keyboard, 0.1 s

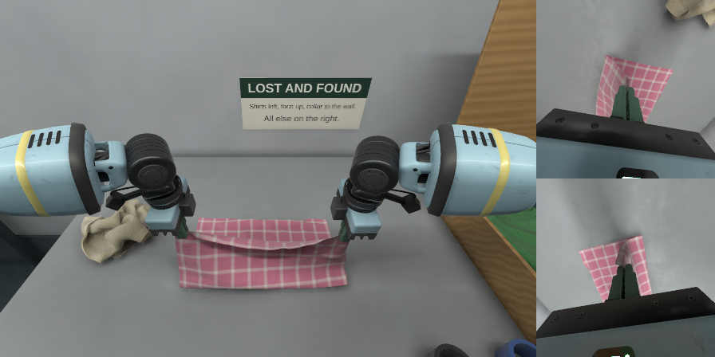R 168 442 335, 0 99 10, 2 10 -99, 2. L -191 442 344, 0 99 10, -1 -10 99, 2. Base. Head 0 40. Camera 603, 0 64 77, 100 0 0

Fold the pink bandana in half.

R> f9 w9 x2 L> f9 w9 x1
